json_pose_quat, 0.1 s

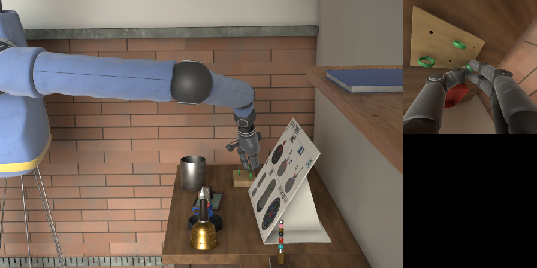R 884 159 51, 18 51 -84, -28 84 46, 0, tips 0 -8 176, 15 6 178, -15 8 177. Base. Camera 496 -1908 721, 10 96 -25, 99 -10 -1
{"arm": {"position": [0.884, 0.159, 0.051], "rotation": [0.124, -0.111, 0.952, 0.255], "gripper": 0.000, "thumb": [0.000, -0.008, 0.176], "index": [0.015, 0.006, 0.178], "middle": [-0.015, 0.008, 0.177]}, "base": [0.000, 0.000, 0.000]}

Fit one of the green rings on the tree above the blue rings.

{"arm": {"thumb": [0.000, -0.007, 0.175], "index": [0.015, 0.005, 0.176], "middle": [-0.015, 0.007, 0.177]}}
